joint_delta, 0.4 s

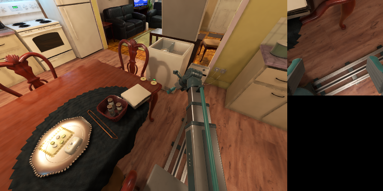R joints -23 103 74 74 19 -83 140, 633 332 345, 18 42 -89, 90 -43 -2, 96. Torso joints 532. Base. Camera 22 213 907, 58 36 -73, 54 -84 0

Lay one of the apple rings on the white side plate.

R490497506506497511507500
